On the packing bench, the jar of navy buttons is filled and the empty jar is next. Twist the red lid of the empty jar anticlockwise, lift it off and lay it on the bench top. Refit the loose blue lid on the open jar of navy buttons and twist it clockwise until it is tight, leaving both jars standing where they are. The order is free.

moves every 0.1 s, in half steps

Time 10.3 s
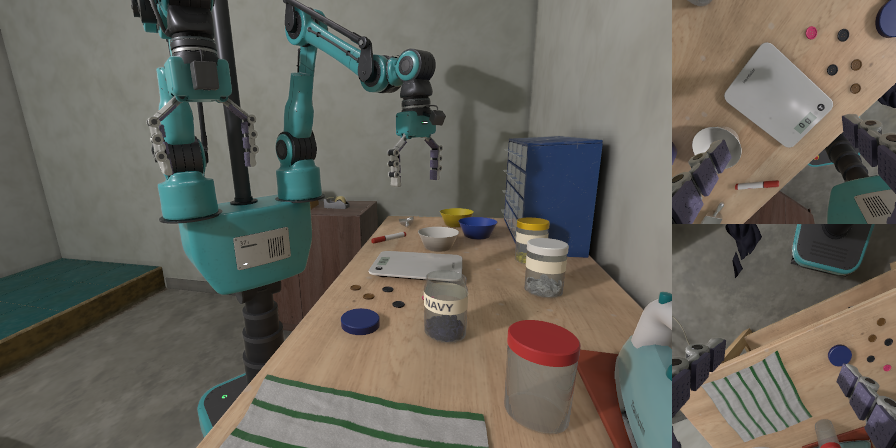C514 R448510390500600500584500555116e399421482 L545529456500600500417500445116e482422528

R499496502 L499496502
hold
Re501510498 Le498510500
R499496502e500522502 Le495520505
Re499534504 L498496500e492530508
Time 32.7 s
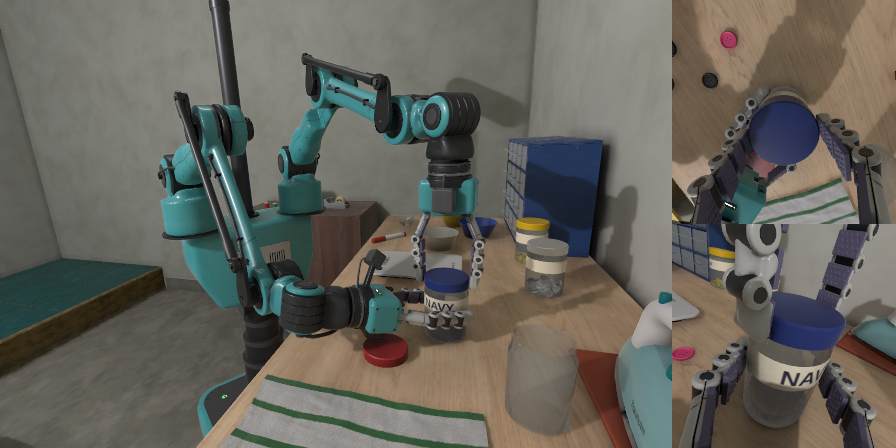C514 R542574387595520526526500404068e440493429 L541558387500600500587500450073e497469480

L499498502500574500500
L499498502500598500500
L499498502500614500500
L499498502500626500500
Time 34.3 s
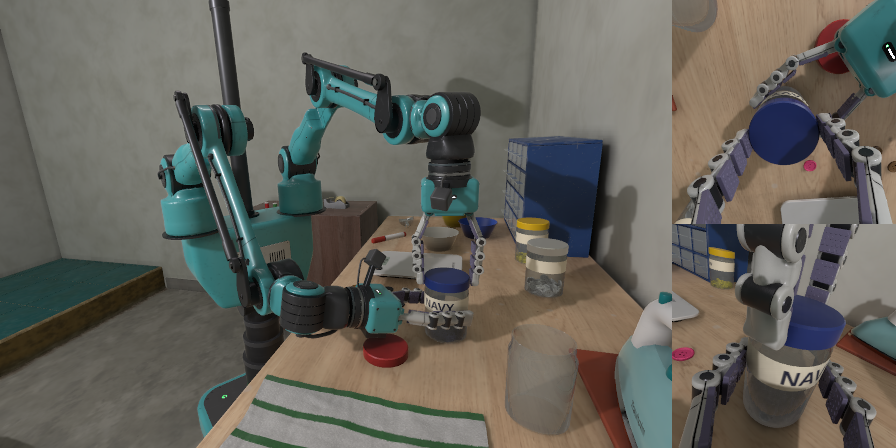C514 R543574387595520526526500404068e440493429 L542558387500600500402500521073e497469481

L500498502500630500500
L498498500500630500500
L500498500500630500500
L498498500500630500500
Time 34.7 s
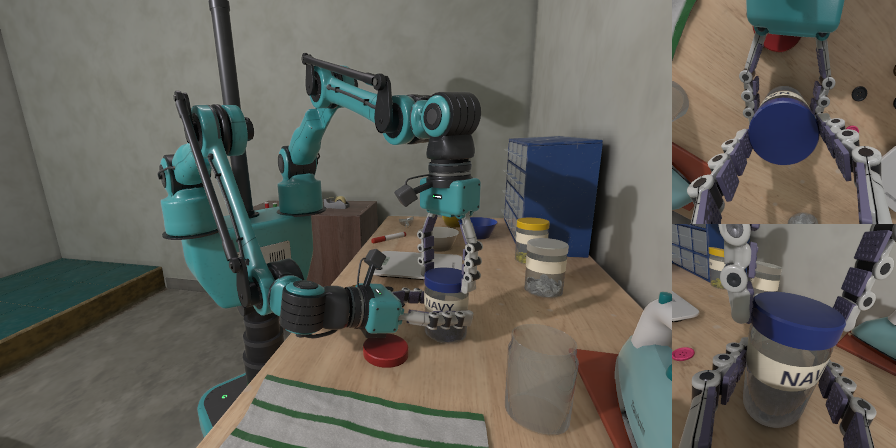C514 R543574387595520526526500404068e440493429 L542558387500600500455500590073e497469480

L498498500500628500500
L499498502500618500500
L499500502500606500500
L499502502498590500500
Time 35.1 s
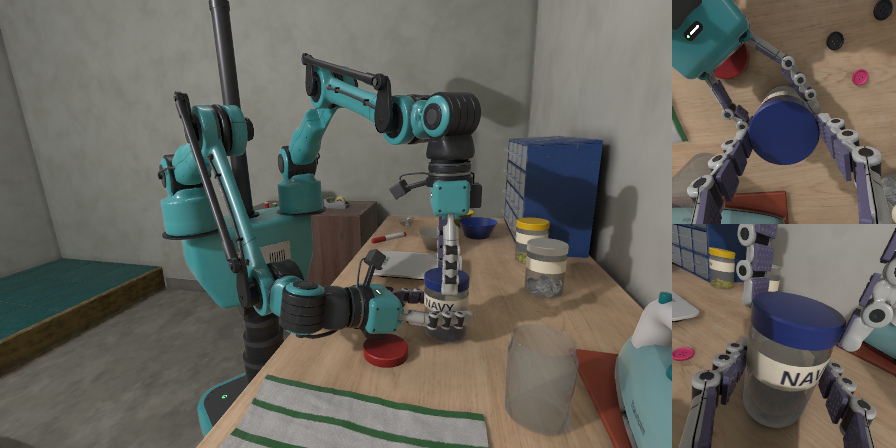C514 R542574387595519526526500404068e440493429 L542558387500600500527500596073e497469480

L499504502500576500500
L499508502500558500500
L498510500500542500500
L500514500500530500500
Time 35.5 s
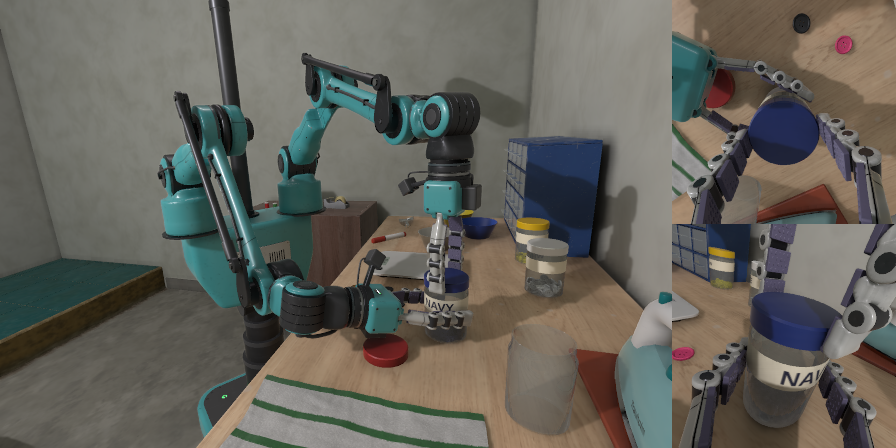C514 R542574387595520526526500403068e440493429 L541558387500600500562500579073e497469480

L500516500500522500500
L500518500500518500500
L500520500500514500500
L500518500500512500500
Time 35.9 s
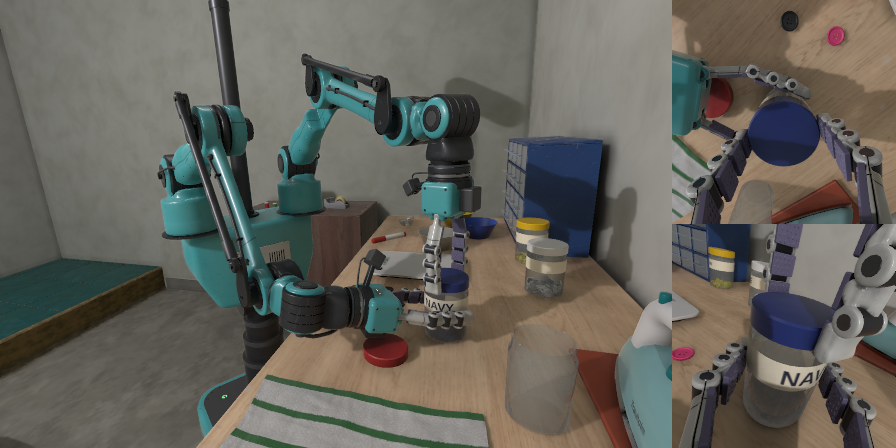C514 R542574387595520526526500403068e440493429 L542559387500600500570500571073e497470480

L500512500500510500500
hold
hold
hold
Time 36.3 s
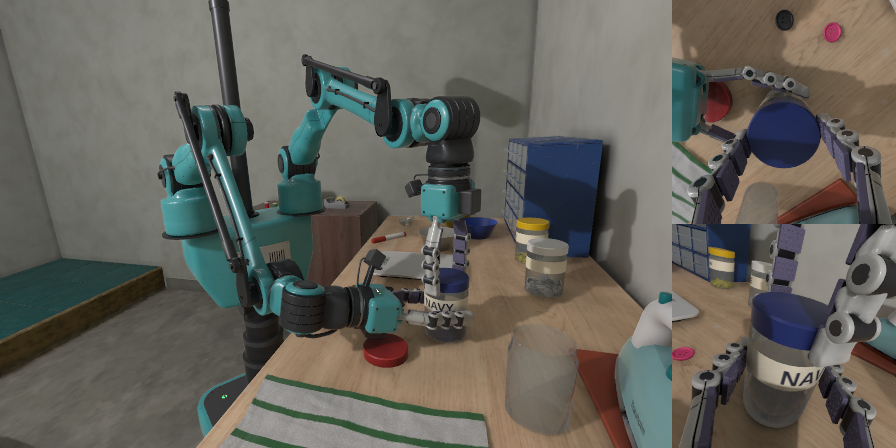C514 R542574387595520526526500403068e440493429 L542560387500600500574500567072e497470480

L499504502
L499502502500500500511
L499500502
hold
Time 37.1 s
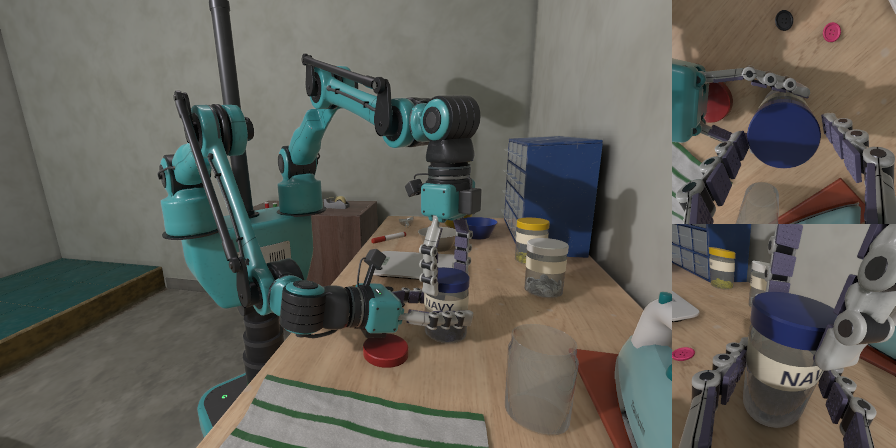C514 R543574387595520526526500404068e440493429 L542559387500600500574500567083e497470480

L499456502
L499454502
L499466502
hold
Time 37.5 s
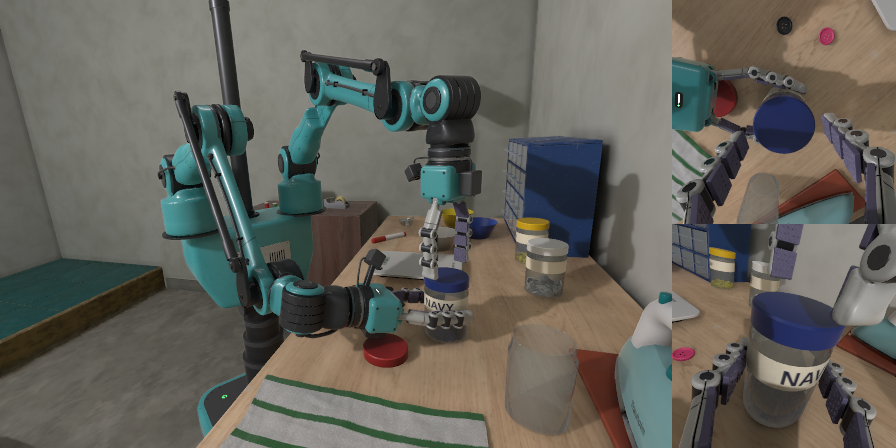C514 R542574387595520526526500404068e440493429 L541552387500600500574500567083e496468481

hold
L500498502500500500460
L500498502500500500460
L499496502500500500460
L499496502498500500460
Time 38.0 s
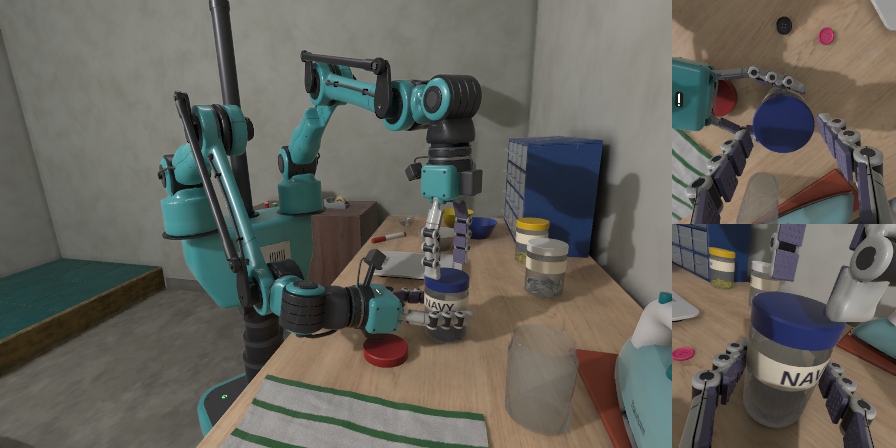C514 R543574387595520526526500404068e440493429 L542552387500600500574500567064e496468481

L499496502498500500460
L499496502500500500478
hold
hold
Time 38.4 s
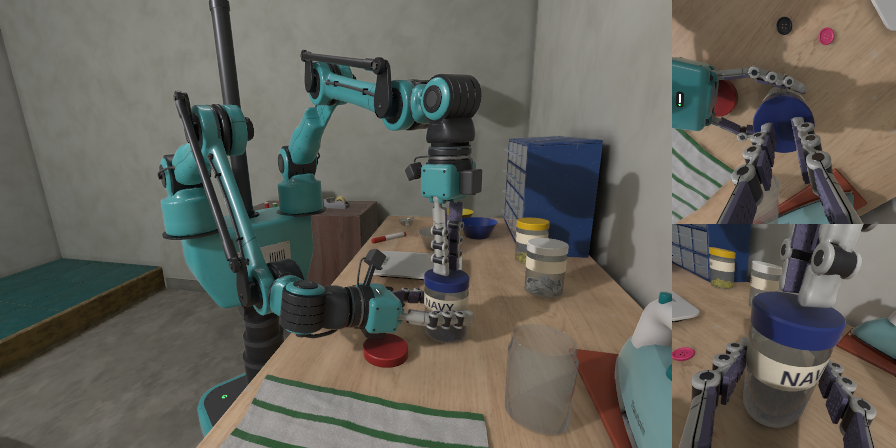C514 R543574387595520526526500404068e440493429 L542552387500600500574500567020e496467482

hold
hold
L499498502
L500502502
L500504502
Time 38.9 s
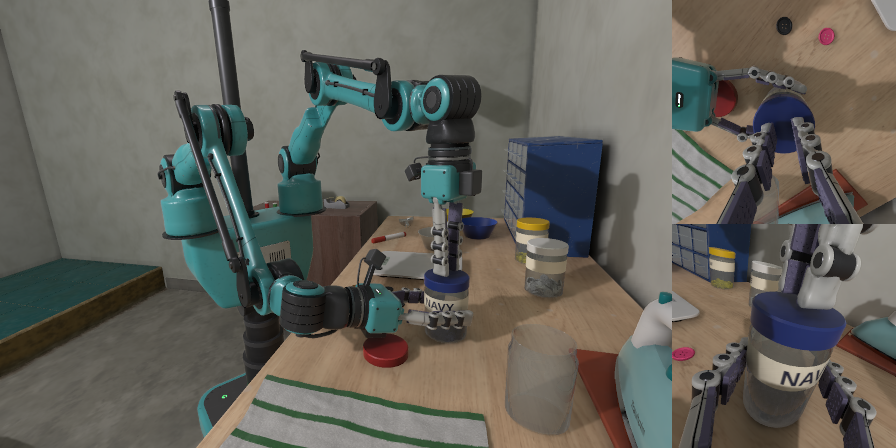C514 R542574387595520526526500404068e440493429 L542553387500600500574500567020e496468482

L500508502
L499508502
L499510502
L499508502
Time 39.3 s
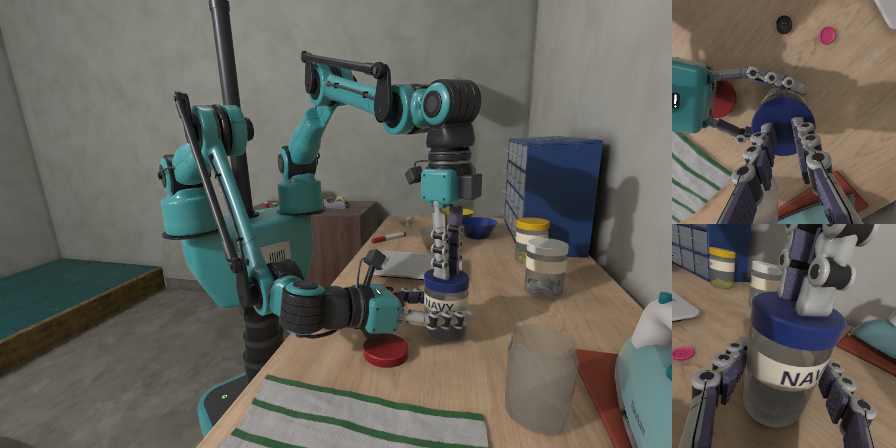C514 R542574387595520526526500404068e440493429 L542554387500600500574500567020e496468481

L499514502
L499518502
L498520500
L498524500
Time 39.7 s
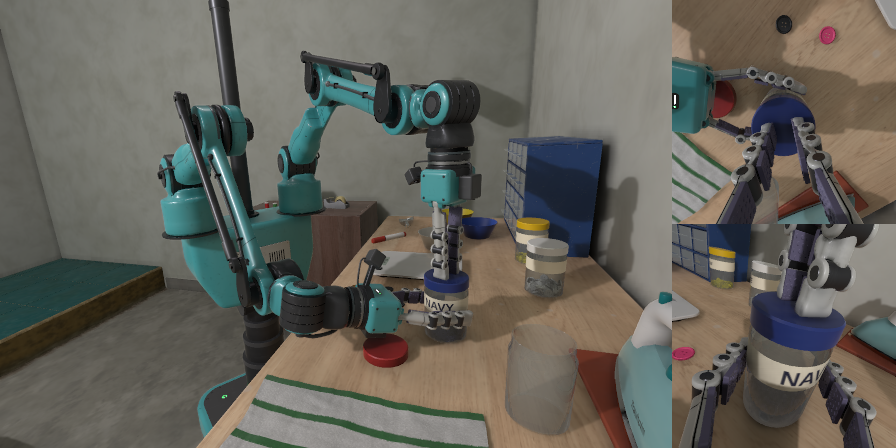C514 R542574387595520526526500404068e440493429 L542554387500600500574500567020e496468481

hold
L500522500
L500512500
L500502500
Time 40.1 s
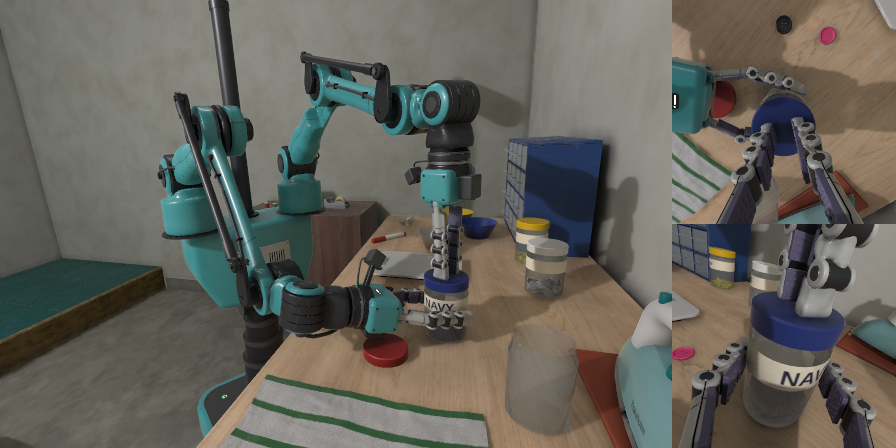C514 R542574387595520526526500404068e440493429 L542554387500600500574500567020e497469481

L500490500
L499482502
L499480502
hold
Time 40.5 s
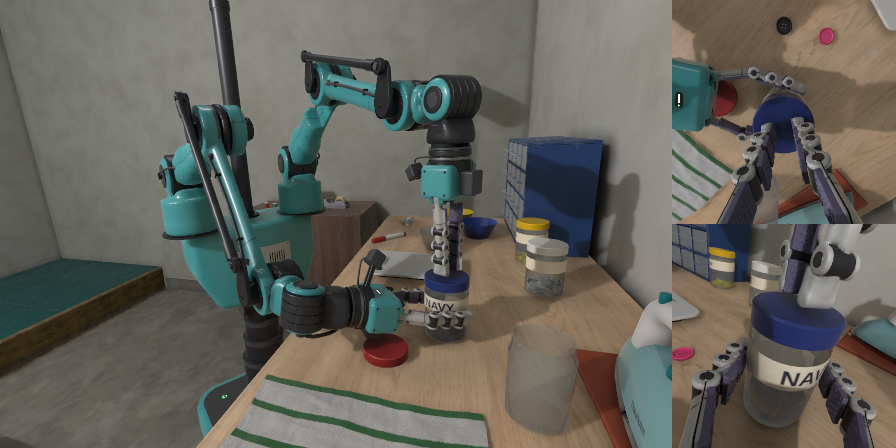C514 R543574387595520526526500404068e440493429 L542552387500600500574500567020e496468481

hold
hold
hold
L499496502500484500540
L499496502500464500540
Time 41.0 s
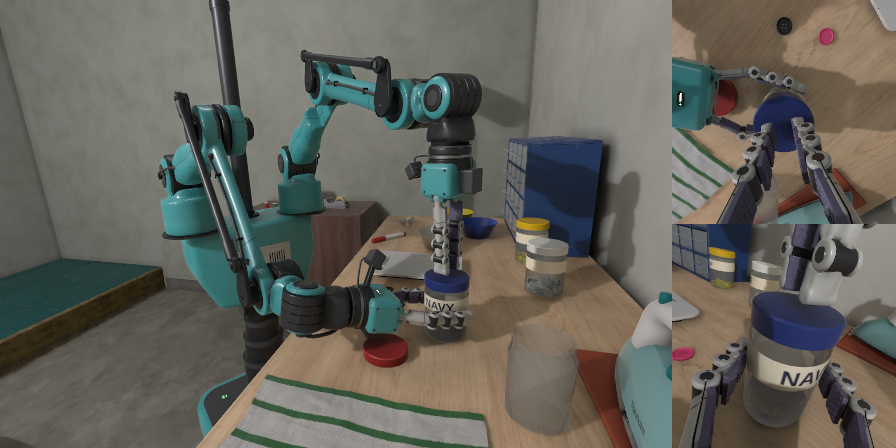C514 R543574387595520526526500404068e440493429 L542552387500600500573500568020e496468482

L499496502500434500540
L498498500500410500540
L498498500500390498531
L499502502500380498500
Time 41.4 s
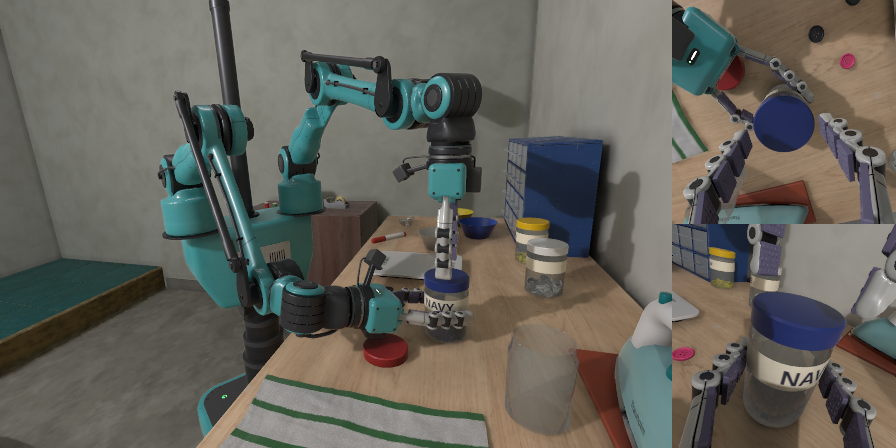C514 R543574387595520526526500404068e440493429 L542552386500600500532500595084e496468482

L499510502500380500500
L499520502500388500500
L500524502500410500500
L499522502500434500500
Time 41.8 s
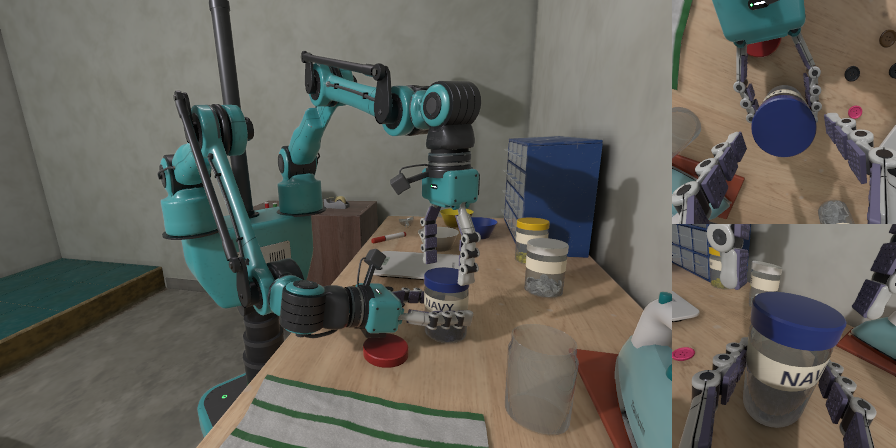C514 R543574387595520526526500404068e440493429 L542555387500600500465500594088e496468481

L499516502500462500500
L499510502500484500460
L499504502500496500460
L499500502500500500460
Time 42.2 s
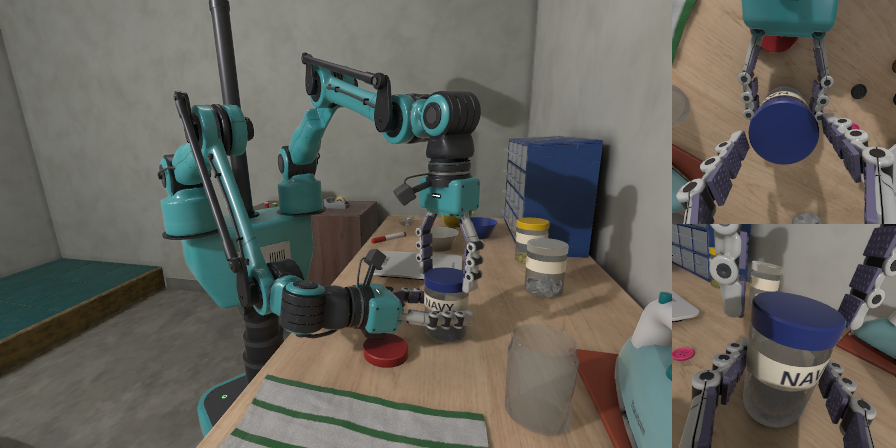C514 R542574387595520526526500404068e440493429 L542558387500600500450500586083e497469481

L499498502500500500460
L499496502500498500490
L499496502500486500490
L498494500500470500490
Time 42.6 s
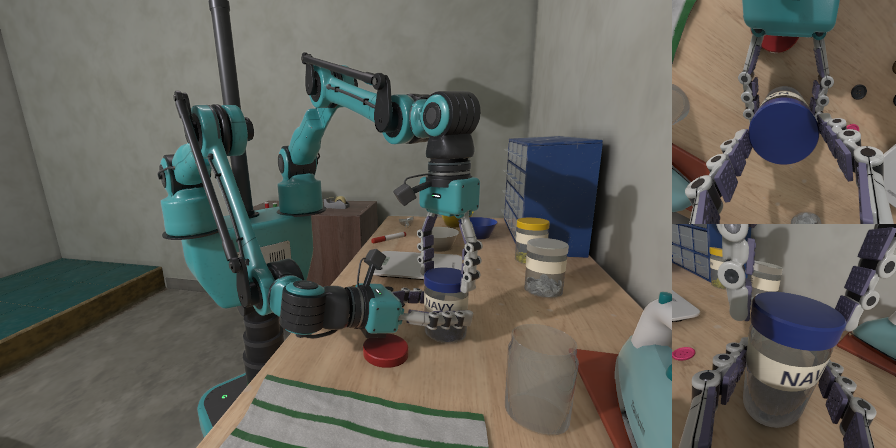C514 R542574387594520527527500404068e440493429 L542558387500600500448500585075e497469481

L498490500500442500500
L500486500500416500500
L500482502500392498500
L499478504500378500490
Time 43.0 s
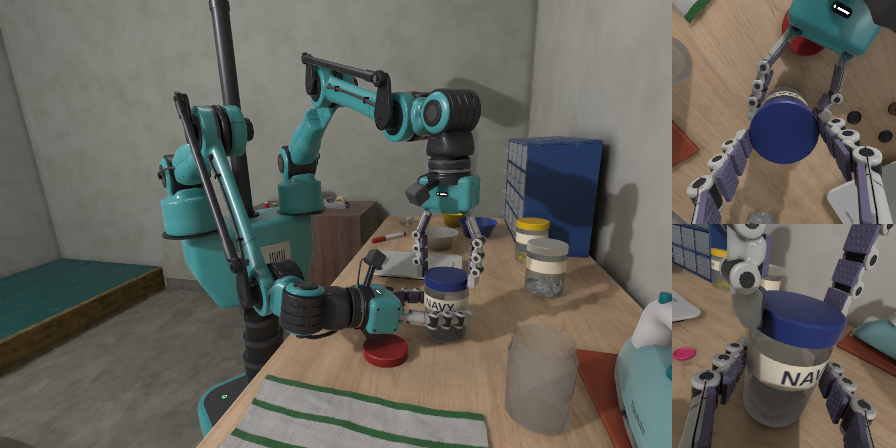C514 R542574387594520526527500404068e440493429 L542557386500600500417500555073e497469481

L499478502500370500490
L499480502500368500490
L500482502500378500500
L499484502500394500500
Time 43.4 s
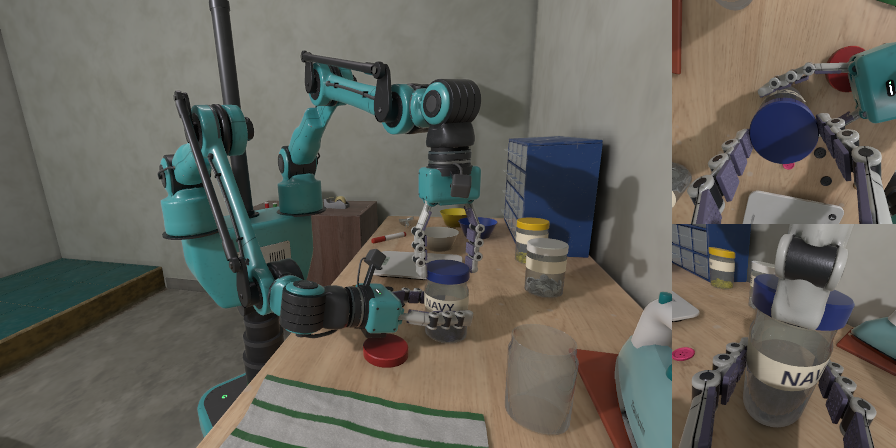C514 R543574387595520526526500404068e440493429 L542554387500600500402500480073e496468481

L499488502500420500500
L499492502500444500500
L499494502500468500500
hold
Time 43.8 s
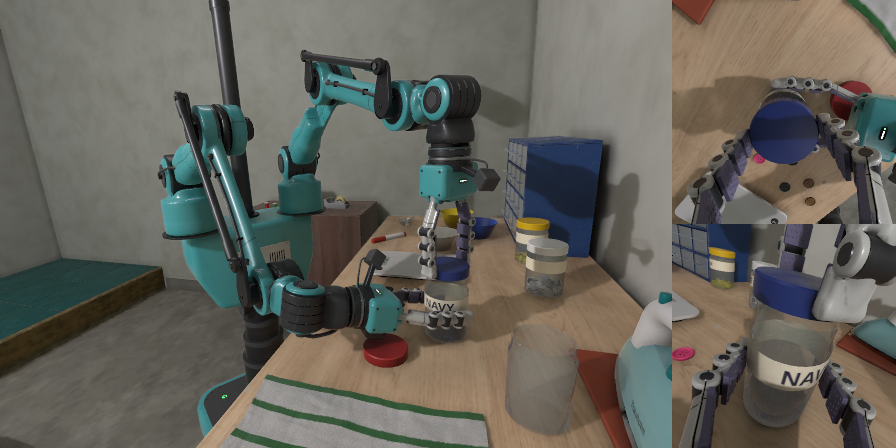C514 R542574387595520526526500404068e440493429 L542552387500600500418500443073e496467482

hold
hold
L500502502
L500506502
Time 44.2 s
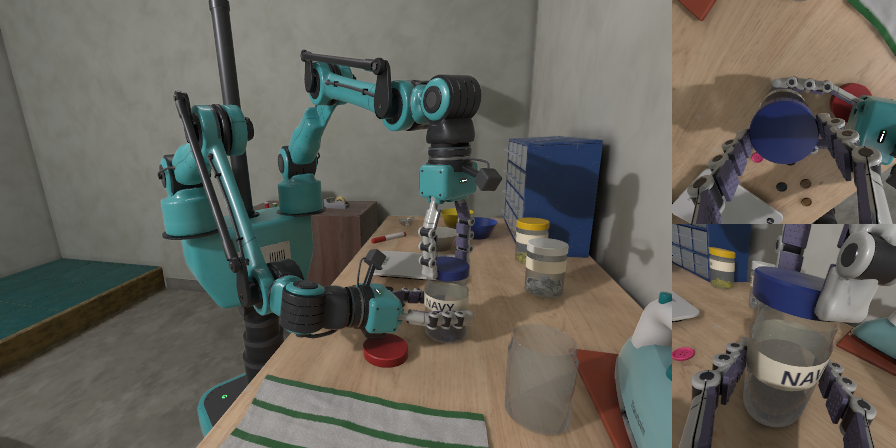C514 R542574387595520526526500404068e440493429 L542553387500600500419500442073e496467482

L500510502
L499510502500502500500
L499508502500514500500
L498506500500530500500
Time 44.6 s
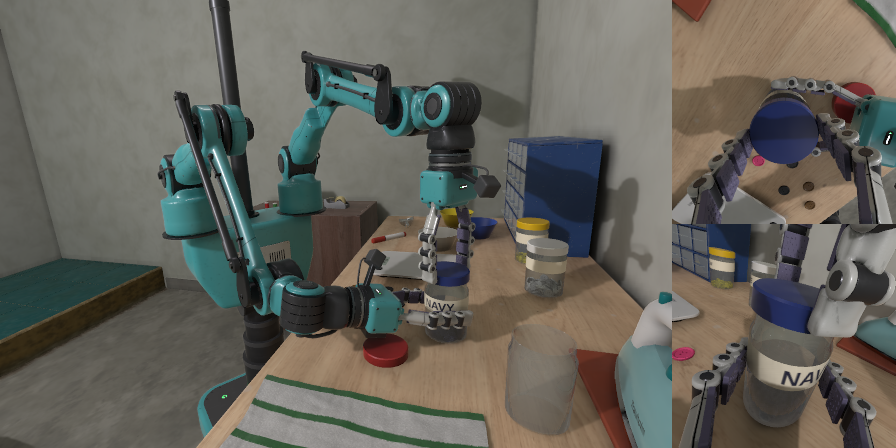C514 R542574387595520526526500404068e440493429 L542555387500600500416500446073e496468481

L498504500500556500500
L498502500500580500500
L499500502500604498500
L499498502500620500500
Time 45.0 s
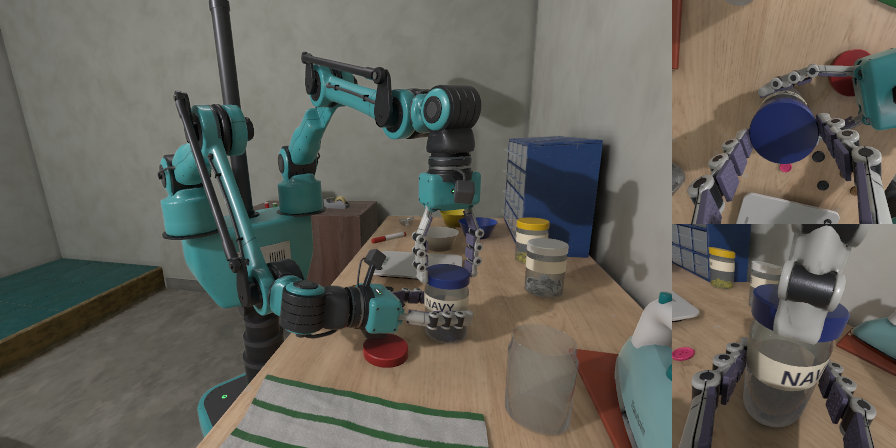C514 R543574387595520526526500404068e440493429 L542556387500600500400500493073e497469481

L499498502500630500500
L500498500500632500500
L500498500498634500500
L498498500498634500500
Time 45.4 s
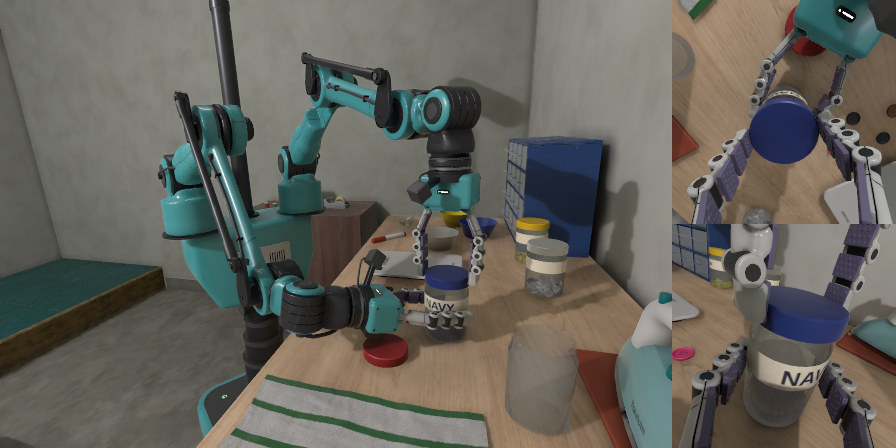C514 R543574387595520526526500404068e440493429 L542556386500600500427500568073e497469481

L499498502498634500500
L499498502500632500500
L499498502500632500500
L499498502500632500500
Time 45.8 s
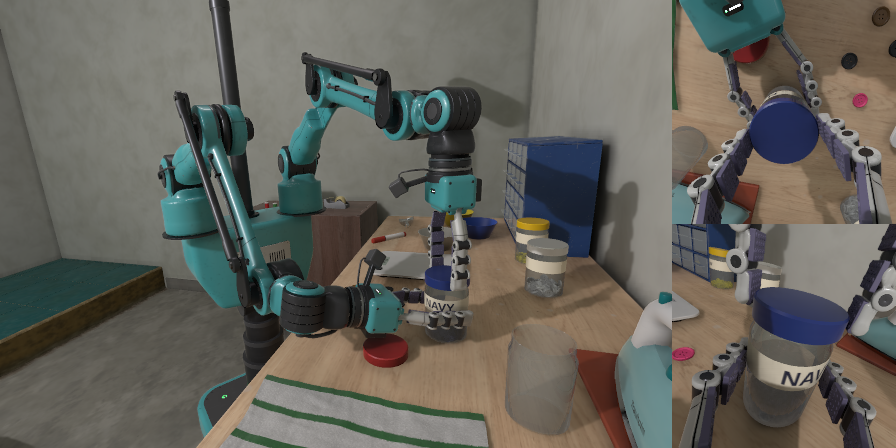C514 R543574387595520526526500404068e440493429 L542556386500600500499500600073e497469481

L497498503500622500500
L499498502498608500500
L499498502500586500500
L498498500498568500500
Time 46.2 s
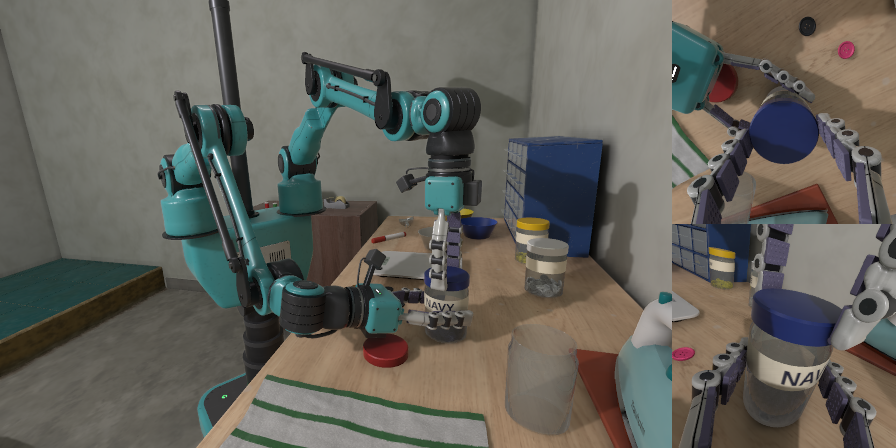C514 R542574387595520526526500404068e440493429 L541557386500600500558500581073e497469481

L498500500500548500500
L499500502500532500500
L499502502500516500500
L499502502
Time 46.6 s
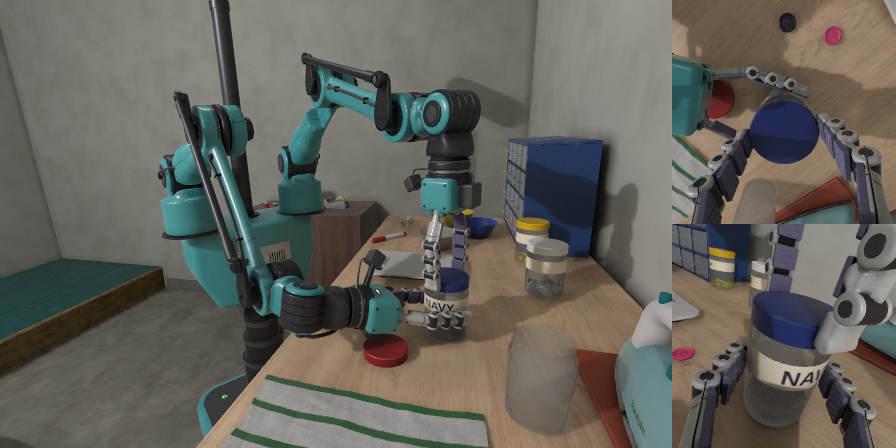C514 R542574387595520526526500404068e440493429 L541557387500600500572500569073e497469481

L498504500
L498508500
L498510500
L498514500
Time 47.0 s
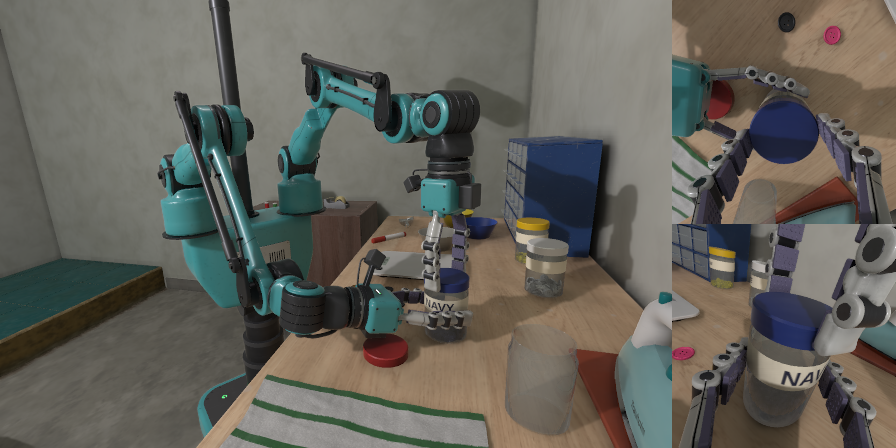C514 R542574387595520526526500404068e440493429 L541558387500600500573500569073e497469480

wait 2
L498504500
L498494500
R500496502 L498492500
hold
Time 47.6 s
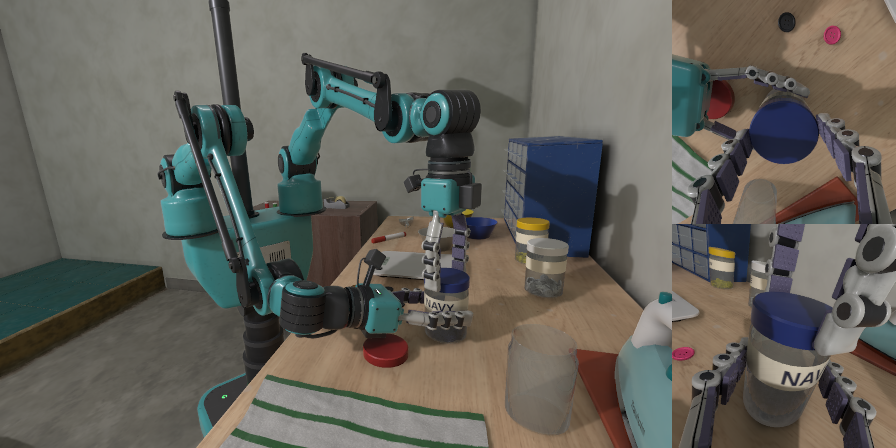C514 R542574387595520526526500404068e440493429 L541557386500600501572500569073e497469480

hold
hold
hold
L498498500
L498500500
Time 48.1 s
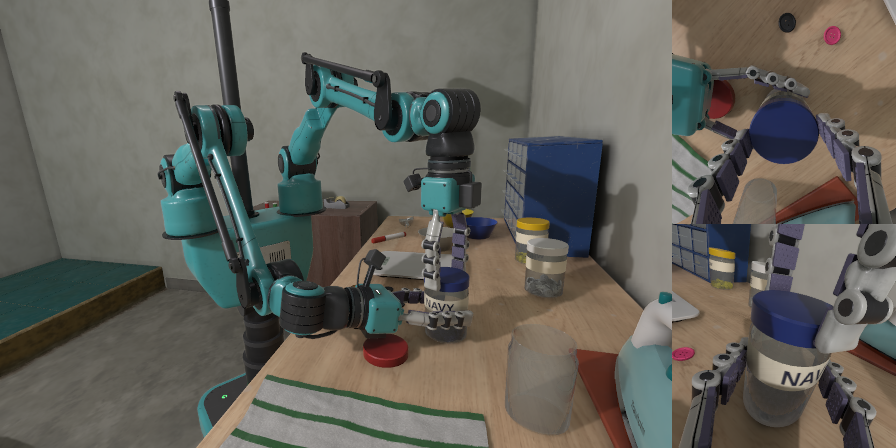C514 R542574387595519526526500404068e440493429 L541557386500600500572500569073e497469481

L498502500
L498502500498500500515
hold
hold
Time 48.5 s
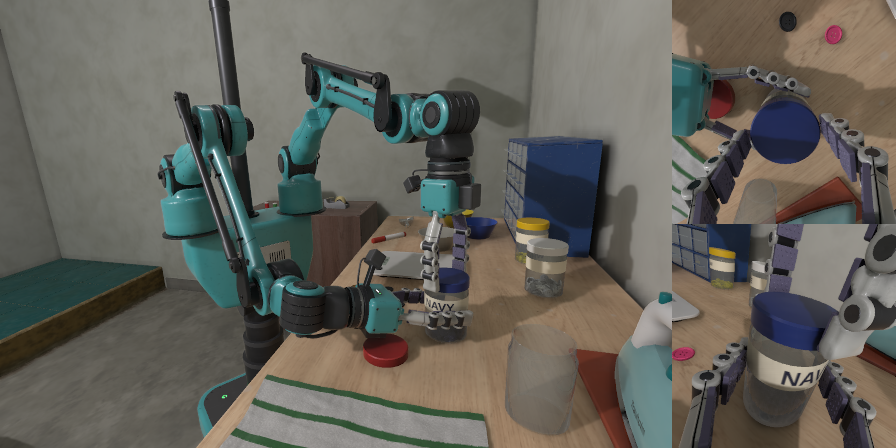C514 R543574387595520526526500404068e440493429 L541558386500600500572500569086e497469481

L500498502500500500500
hold
L501486504
L499476502
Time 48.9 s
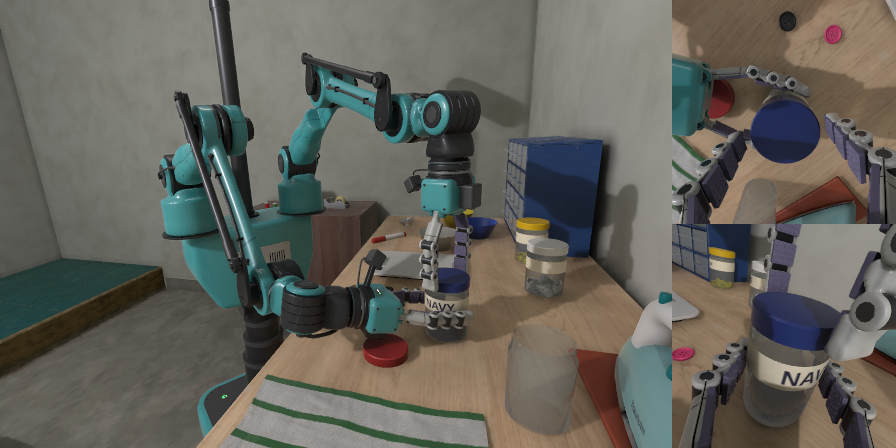C514 R543574387595520526526500404068e440493429 L541557386500600500572500569088e497469481

L499470502
L499470502
L499476502
L499484502
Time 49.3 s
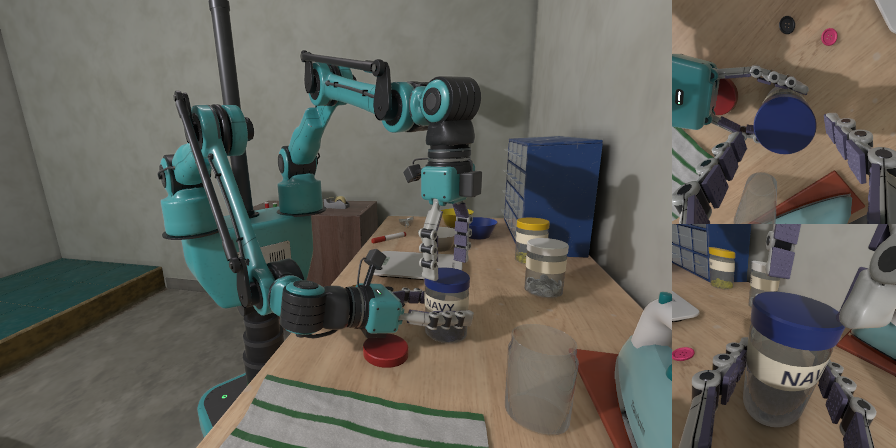C514 R543574387595520526526500404068e440493429 L541553386500600500572500569088e496468481

hold
hold
L499496502500500500460
L499496502500500500460
L499496502500500500460
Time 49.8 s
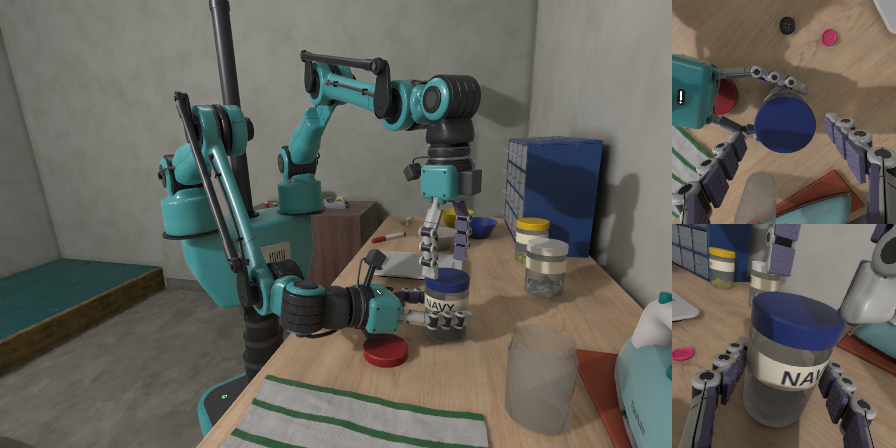C514 R543574387595520526526500404068e440493429 L541552386500600500572500569082e496468482

L499496502500500500460
L500496500500500500460
L500496500500500500460
L499496502500500500469
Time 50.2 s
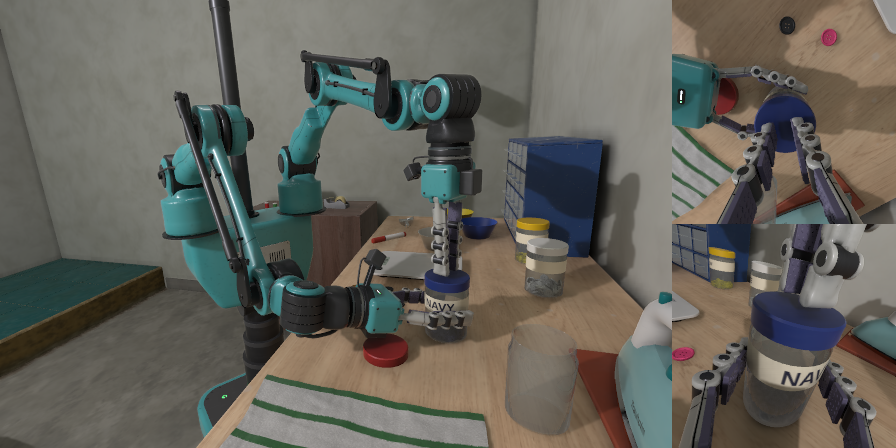C514 R543574387595520526526500404068e440493429 L541552386500600500572500569006e496468481

L499496502
hold
L499498502
L499502502
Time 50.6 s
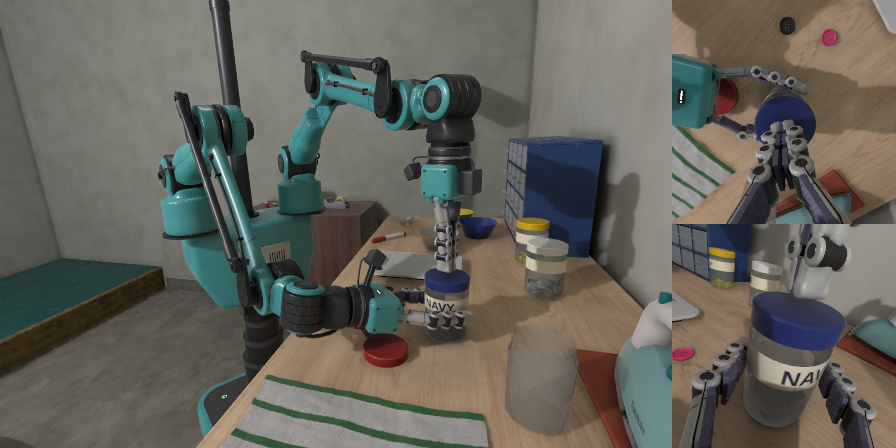C514 R543574387595520526526500404068e440493429 L541552386500600500572500569000e496468481

L499504502
L499506502
L500508502
L500510502
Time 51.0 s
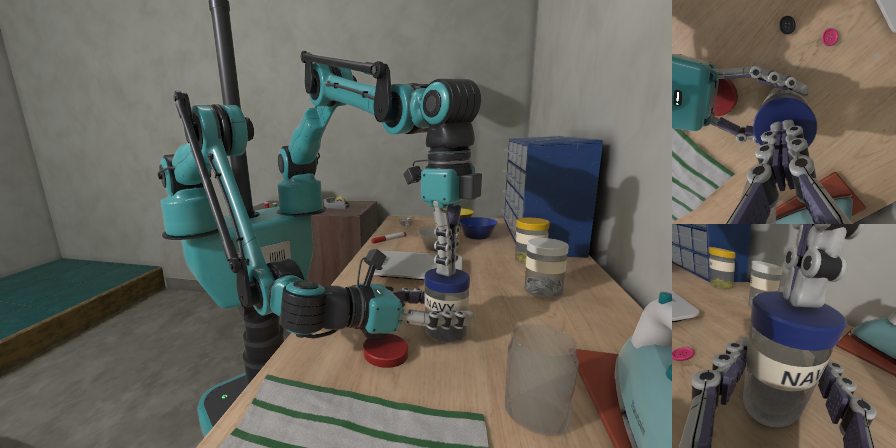C514 R543574387595520526526500404068e440493429 L541554386500600500572500569000e496468481

L499512502
L499512502
L498514500
L498520500
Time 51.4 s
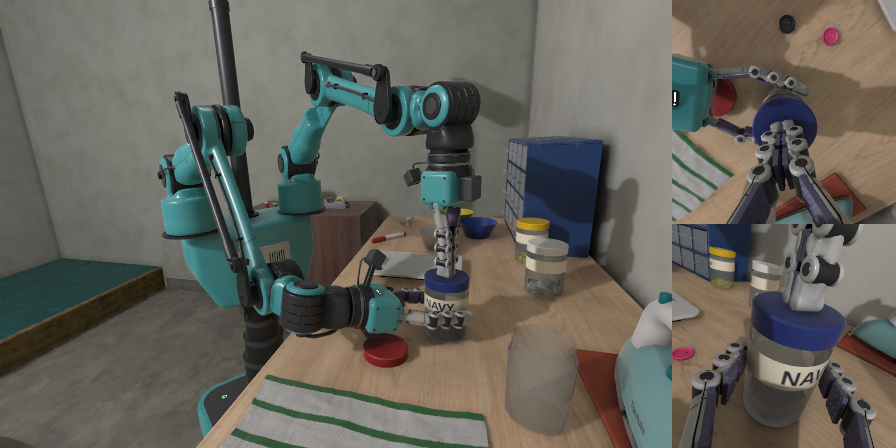C514 R543574387595520526526500404068e440493429 L541555387500600500572500569000e496468481

L498524500
L498528500
L498532500
L500534500
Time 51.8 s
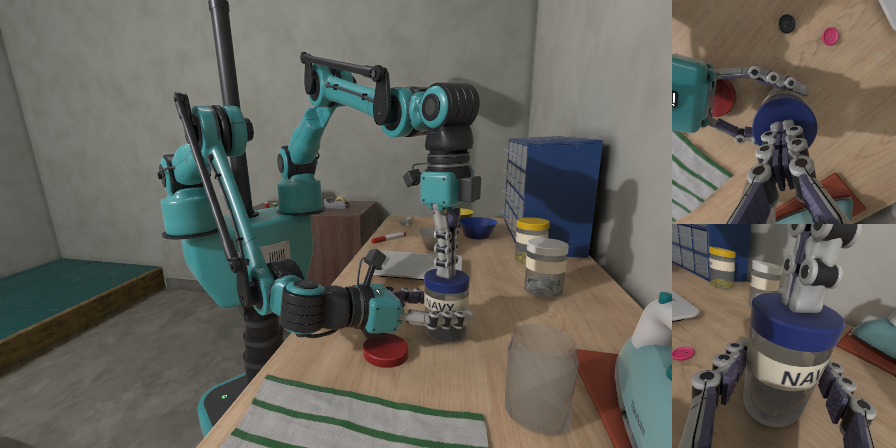C514 R543574387595520526526500404068e440493429 L541555387500600500572500569000e497469481

hold
hold
L500520500
R500496500500500500532 L500504500
L498476500
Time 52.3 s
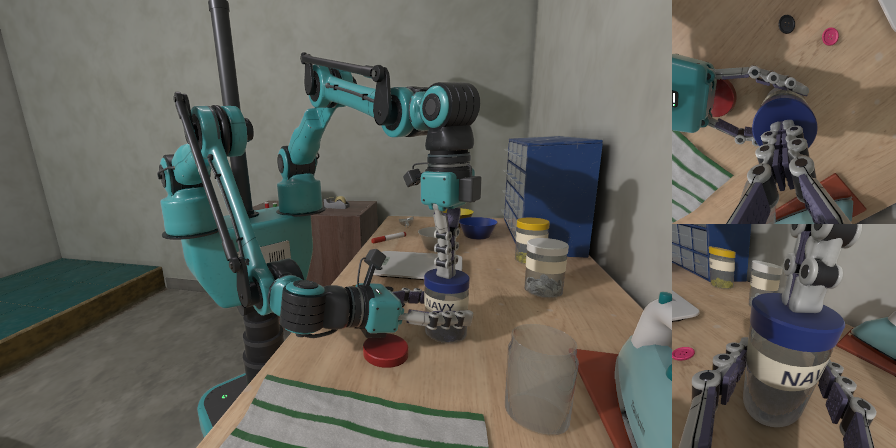C514 R543574387595520526526500404068e440493429 L541555387500600500572500569000e497469481

L498442500
L499412502
R493492506 L497400505498500499540
R484492500 L497418505498500499540
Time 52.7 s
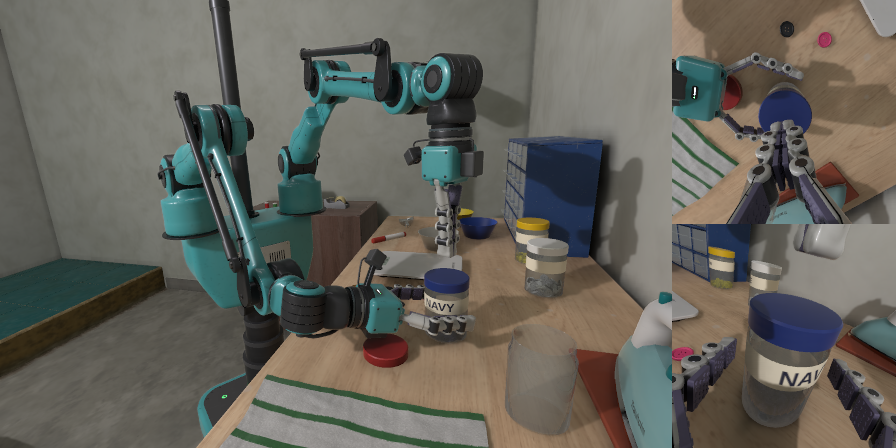C514 R543574387595520526526500404100e440493429 L541546386500600501572500569000e496466483

R470492493 L499442502500500500540
R442484483 L498470500500500500540
R417476479 L498486500500500500540
R401468474 L499494502500500500540
